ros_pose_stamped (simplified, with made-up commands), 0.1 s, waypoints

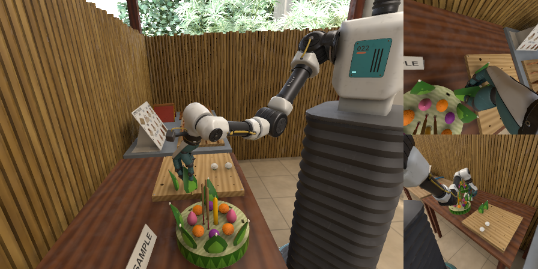R 534 -352 129, -4 28 -96, 12 -95 -28, 9, tips 15 35 124, 24 59 125, 6 59 125, -10 42 56, -22 42 51. Base. Camera 888 131 493, -62 -71 -33, -74 67 -4
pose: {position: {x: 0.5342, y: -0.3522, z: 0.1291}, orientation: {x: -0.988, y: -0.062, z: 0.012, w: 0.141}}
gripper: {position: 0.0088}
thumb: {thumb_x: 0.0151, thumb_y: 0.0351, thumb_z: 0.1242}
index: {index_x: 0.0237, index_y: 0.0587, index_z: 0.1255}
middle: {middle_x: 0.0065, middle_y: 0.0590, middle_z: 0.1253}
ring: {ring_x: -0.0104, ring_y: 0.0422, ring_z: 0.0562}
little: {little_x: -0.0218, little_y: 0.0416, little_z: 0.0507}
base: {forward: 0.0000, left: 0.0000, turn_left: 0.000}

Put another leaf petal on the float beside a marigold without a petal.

pose: {position: {x: 0.5514, y: -0.3408, z: 0.1091}, orientation: {x: -0.990, y: -0.045, z: 0.006, w: 0.137}}
gripper: {position: 0.0000}
thumb: {thumb_x: 0.0161, thumb_y: 0.0470, thumb_z: 0.1203}
index: {index_x: 0.0230, index_y: 0.0522, index_z: 0.1235}
middle: {middle_x: 0.0061, middle_y: 0.0532, middle_z: 0.1230}
ring: {ring_x: -0.0106, ring_y: 0.0424, ring_z: 0.0559}
little: {little_x: -0.0214, little_y: 0.0416, little_z: 0.0506}
base: {forward: -0.0003, left: -0.0006, turn_left: 0.001}
